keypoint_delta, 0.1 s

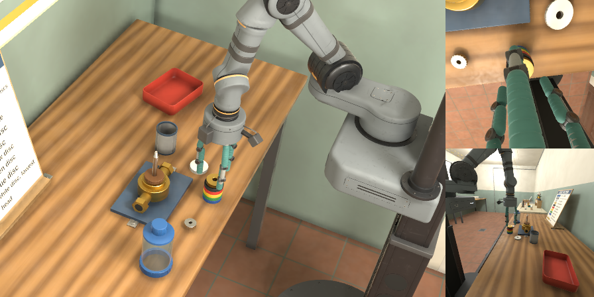R 136 1305 1357, -1 100 0, -25 0 97, 68. Camera 1394, 8 67 74, 99 -12 0

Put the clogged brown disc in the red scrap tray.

R484448499494499498511500502
